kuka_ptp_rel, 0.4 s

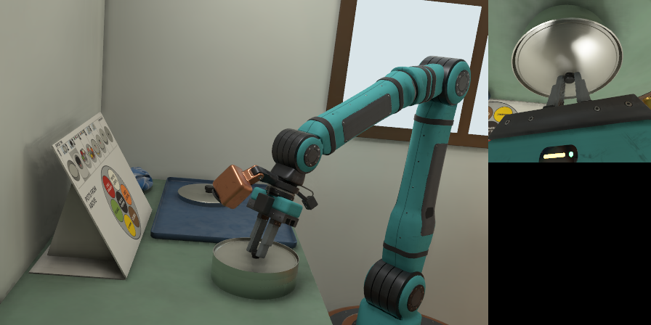R joints -42 -10 121 0 46 0, 476 373 68, 28 25 -93, -67 74 0, 20. Camera 515 1439 511, 1 -97 -24, -99 -3 10

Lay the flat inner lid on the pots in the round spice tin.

PTP_REL {A1 0.08, A2 0.22, A3 0.45, A4 0.04, A5 -0.67, A6 -0.10}
GRIP(11.6)
